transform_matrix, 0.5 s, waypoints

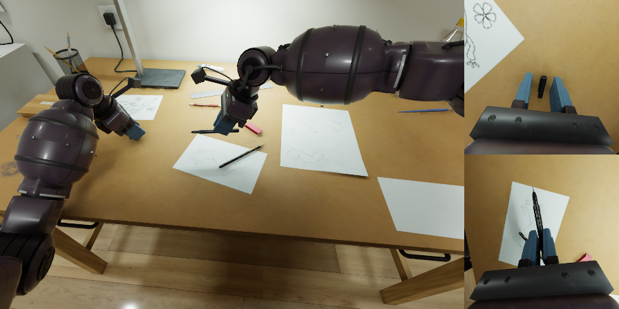R 718 70 85, -7 45 -89, 99 14 -1, 9. L 753 331 21, 29 -29 -91, -71 -70 0, 32. Camera 306 7 446, 66 6 -75, 9 -100 0
right matrix: -0.123 0.990 -0.074 0.718 0.882 0.143 0.449 0.070 0.455 -0.010 -0.890 0.085; gripper: 0.009
left matrix: 0.639 -0.712 0.292 0.753 -0.649 -0.703 -0.293 0.331 0.413 -0.002 -0.911 0.021; gripper: 0.032

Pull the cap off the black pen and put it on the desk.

right matrix: -0.116 0.991 -0.070 0.716 0.883 0.135 0.450 0.068 0.455 -0.009 -0.890 0.055; gripper: 0.000
left matrix: 0.638 -0.712 0.293 0.748 -0.650 -0.702 -0.291 0.333 0.413 -0.005 -0.911 0.058
